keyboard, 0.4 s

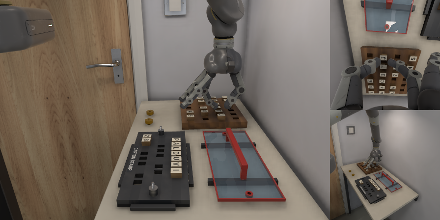R 169 273 748, -1 100 0, -100 -1 3, 18, tips 0 -23 174, 30 120 161, 0 18 176, -30 122 160. Camera 354, -1 36 93, 100 4 0

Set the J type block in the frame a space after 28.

> d5 f10 w3 z11 thumb 0 -1 0 middle 0 2 0 ring 0 1 -1
